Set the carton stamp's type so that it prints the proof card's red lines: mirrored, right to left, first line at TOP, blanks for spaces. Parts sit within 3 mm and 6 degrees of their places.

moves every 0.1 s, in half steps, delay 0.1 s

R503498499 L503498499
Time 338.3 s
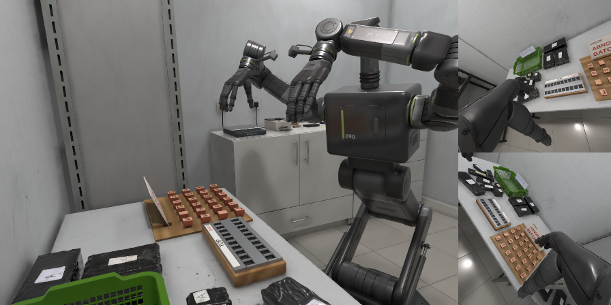C512 R510519523500600500430500429096t515488623i521606624m504606625r487607622l472604602e537490617 L548521444500600500570500571096t515512623i521394624m504394625r487393622l472396602e629494418

Rm500498500
Ri498500500m500481499r500489501l500498501
Ri496500500m500456485r500458494l502476507 L504498502
Ri495500500m502444462r502436467l506446496
R504496502m502458456r503448447l507438468
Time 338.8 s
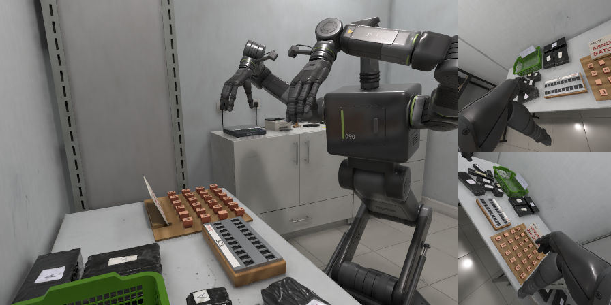C512 R510519523500600500430500429087t515488623i518605624m504574618r487579620l473590608e537490617 L548521444500600500570500571096t515512623i521394624m504394625r487393622l472396602e629494418

Ri498500500m502481468r502475456l504461454
Rl502488462
Rm500499493l500500484
R503498499m500500495r500501495l501500495
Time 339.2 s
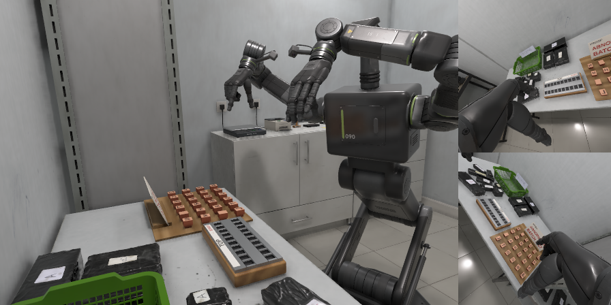C512 R510519524500600500430500429072t515488623i516605624m506543579r490539571l478539563e537490617 L548521444500600500570500571096t515512623i521394624m504394625r487393622l472396602e629494419

Rr500500498 B503503496
Rr500500498 B510510485
Rr500500498l500501499 B521519470
Rr500500498 B531528456
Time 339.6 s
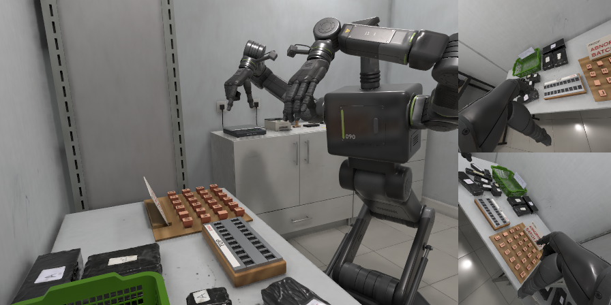C512 R510519525500600499427500431072t515488623i516605624m506544574r490539568l479538560e539490616 L546520444500600499572500569096t515512623i521394624m504394625r487393622l472396602e627494416

Rr500501499 B538535446
Rr500501499 B543540439
B545541437
B545539438
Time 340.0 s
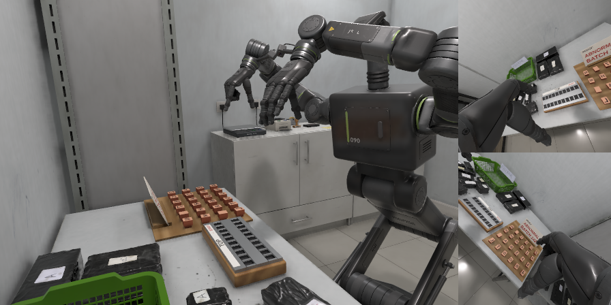C512 R509519521500600500417500444072t515488623i516605624m506544574r490540566l479539560e551489609 L530521435500600500583500556096t515512623i521394624m504394625r487393622l472396602e608494397

B541536442
B535531450
B527524461
B517515476
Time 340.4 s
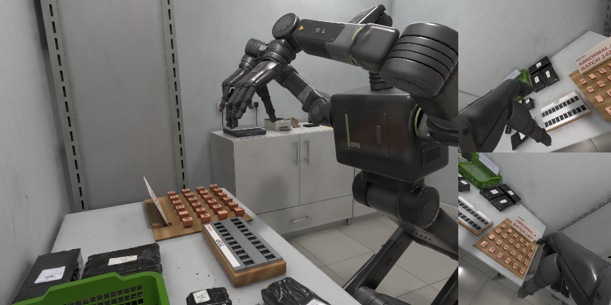C512 R506519519500600500409500459072t515488623i516605624m506544574r490540566l479539560e563490598 L513521431500600500591500542096t515512623i521394624m504394625r487393622l472396602e582494381

B506507490
hold
hold
hold
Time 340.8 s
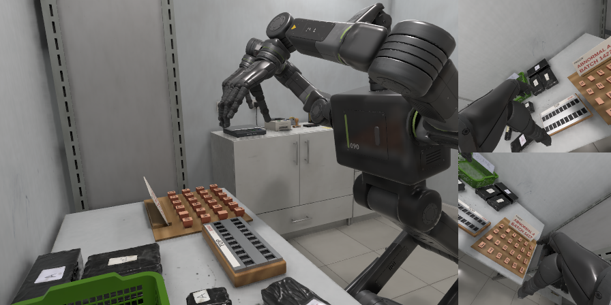C512 R506519520500600500408500461072t515488623i516605624m506544574r490540566l479539560e567490596 L511520432500600500592500539096t515512623i521394624m504394625r487393622l472396602e575494377

hold
hold
hold
hold
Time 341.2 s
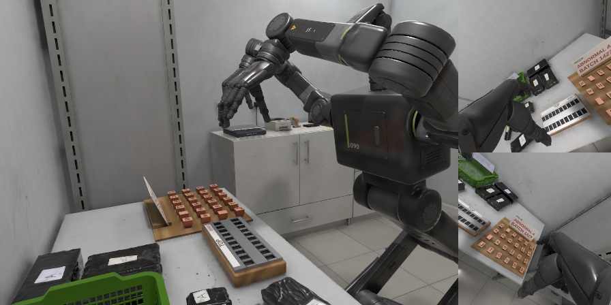C512 R506519519500600500408500461072t515488623i516605624m506544574r490540566l479539560e566490596 L510521432500600500592500539096t515512623i521394624m504394625r487393622l472396602e575494377

hold
hold
hold
hold
R502498502
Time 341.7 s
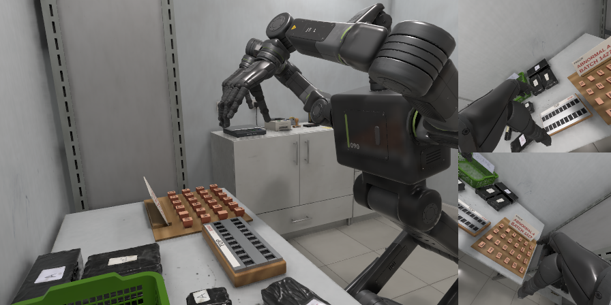C512 R506519520500600500408500461072t515488623i516605624m506544574r490540566l479539560e566490596 L510521432500600500592500539096t515512623i521394624m504394625r487393622l472396602e575494377

R496498508498502500500
R490498520496504502500e504518510
R481500530494506502500e506526514
R475504539492508502500e506534518
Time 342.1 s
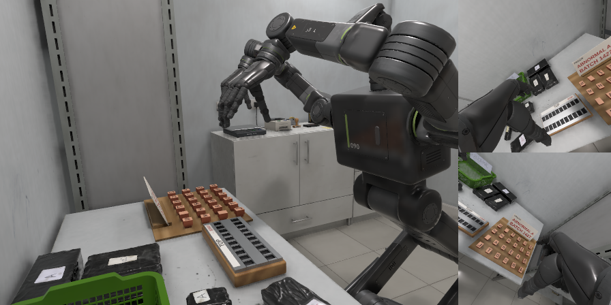C512 R504519522500600498407499463072t515488623i516605624m506544574r490540566l479539560e567492597 L510521432500600500592500539096t515512623i521394624m504394625r487393622l472396602e575494377

R471508545490510502500e504544522
R465514551490510502500e502552522
R461522551490508502500e498560522
R457532549490508500500e490566518
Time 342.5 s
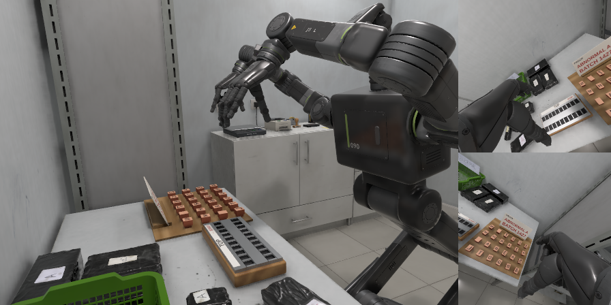C512 R497522531499600491405496469072t515488623i516605624m506544574r490540566l479539560e567500601 L510521432500600500592500539096t515512623i521394624m504394625r487393622l472396602e575494377

R455540543490506500500e486570516
R453548535492504498500e476572509
R451552523494500498500e468570503
R450556509498498498500e460562495
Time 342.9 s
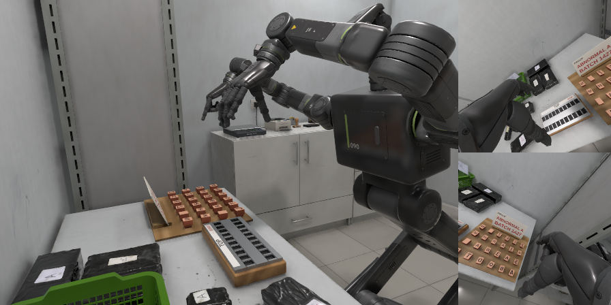C512 R487530539500599484404495472072t515488623i516605624m506544574r490540566l479539560e564514603 L510521432500600500592500539096t515512623i521394624m504394625r487393622l472396602e575494377

R450558495500494498500e454556491
R452556483502492498500
R453550473506490500500e446542477 Le502498502
R457546467510488500500e445532475
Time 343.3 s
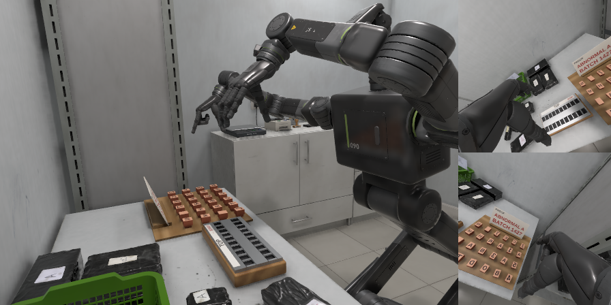C512 R477542538502599484405497468072t515488623i516605624m506544574r490540566l479539560e555525601 L510521432500600500592500539096t515512623i521394624m504394625r487393622l472396602e575494377

R461536461512486502500e447520471
R465530459512486502500e451512471
R469522461512488504500e459506473
R475516465512490504500e465502475
